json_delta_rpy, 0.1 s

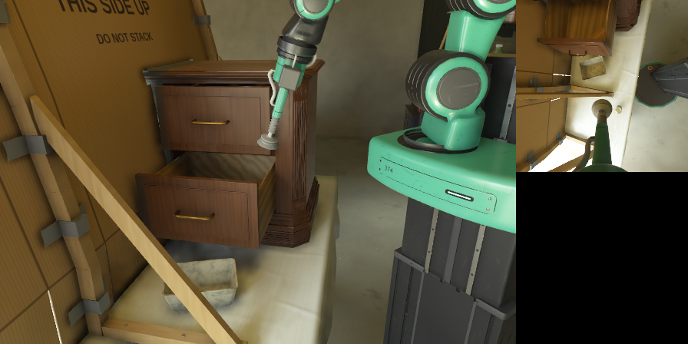R 292 -205 518, 16 -27 -95, -82 51 -28, 40. Camera 667 390 732, -47 -80 -36, -86 52 -3

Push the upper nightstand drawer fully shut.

{"arm": {"position": {"x": -10.4, "y": -21.8, "z": -1.4}, "rotation": {"roll": -1.6, "pitch": -0.4, "yaw": -1.4}}}
